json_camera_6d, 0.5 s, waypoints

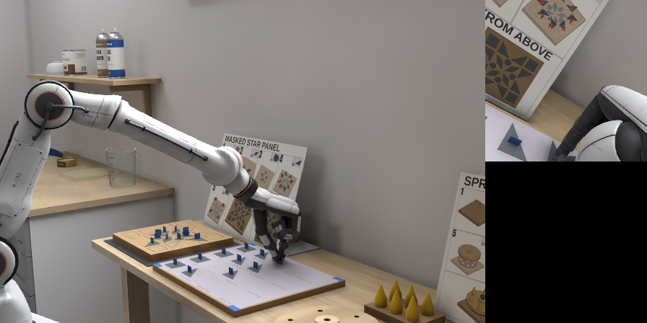R 92 228 1716, 12 97 22, 89 -20 40, 0, tips 22 57 176, 23 74 178, 9 62 96, -14 58 85, -30 58 77. Base. Camera 563, -3 -99 -17
{"arm": {"position": [0.092, 0.228, 1.716], "rotation": [-0.432, -0.151, 0.889, 0.894, -0.204, 0.400], "gripper": 0.000, "thumb": [0.022, 0.057, 0.176], "index": [0.023, 0.074, 0.178], "middle": [0.009, 0.062, 0.096], "ring": [-0.014, 0.058, 0.085], "little": [-0.030, 0.058, 0.077]}, "base": [0.000, 0.000, 0.000]}

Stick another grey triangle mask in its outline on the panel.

{"arm": {"position": [0.045, 0.189, 1.738], "rotation": [-0.359, -0.155, 0.920, 0.924, -0.194, 0.328], "gripper": 0.000, "thumb": [0.023, 0.066, 0.173], "index": [0.025, 0.066, 0.175], "middle": [0.009, 0.062, 0.090], "ring": [-0.014, 0.060, 0.080], "little": [-0.030, 0.059, 0.073]}, "base": [0.000, 0.000, 0.000]}
